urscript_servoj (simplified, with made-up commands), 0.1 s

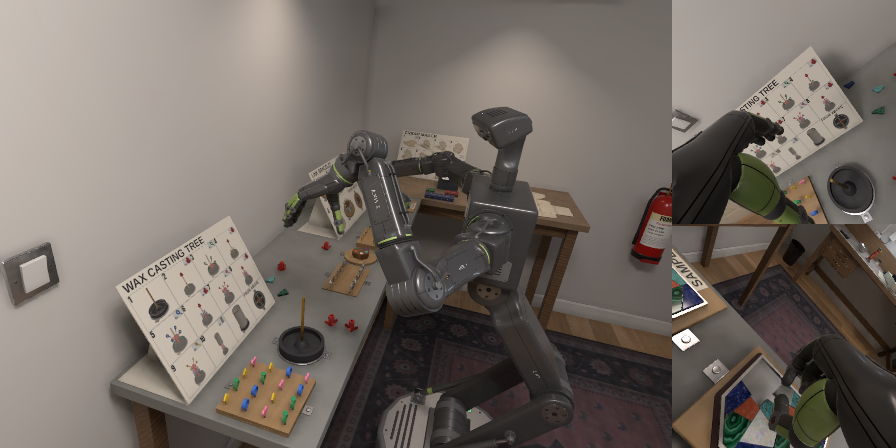R joints 96 62 -121 55 93 -104 156, 383 -599 39, 1 0 -100, -97 -25 -1, 5, tips 18 32 107, 18 59 109, 6 46 62, -10 43 56, -22 42 51. L joints 83 67 -30 104 78 -110 26, 427 389 360, 1 0 -100, -100 -1 -1, 96, tips 15 12 123, 21 -106 124, 4 -106 125, -13 -107 122, -28 -104 102. Torso joints 418. Base. Camera 132 1189 736, 27 -88 -40, -94 -32 7
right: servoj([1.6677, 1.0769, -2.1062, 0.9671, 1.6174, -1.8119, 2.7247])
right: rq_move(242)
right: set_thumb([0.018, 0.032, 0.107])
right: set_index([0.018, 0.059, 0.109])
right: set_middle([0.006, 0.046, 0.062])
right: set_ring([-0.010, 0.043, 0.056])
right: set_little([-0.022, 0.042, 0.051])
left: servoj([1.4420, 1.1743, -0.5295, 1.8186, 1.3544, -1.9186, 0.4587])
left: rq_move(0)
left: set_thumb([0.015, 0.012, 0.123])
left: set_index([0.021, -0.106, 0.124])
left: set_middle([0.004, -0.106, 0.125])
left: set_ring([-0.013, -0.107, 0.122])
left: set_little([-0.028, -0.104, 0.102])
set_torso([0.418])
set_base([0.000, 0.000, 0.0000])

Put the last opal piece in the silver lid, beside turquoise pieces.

right: servoj([1.6728, 1.0845, -2.1054, 0.9851, 1.6144, -1.8152, 2.7349])
right: rq_move(255)
right: set_thumb([0.018, 0.038, 0.103])
right: set_index([0.019, 0.051, 0.105])
right: set_middle([0.007, 0.046, 0.062])
right: set_ring([-0.010, 0.042, 0.056])
right: set_little([-0.022, 0.041, 0.051])
set_base([0.000, 0.000, -0.0002])
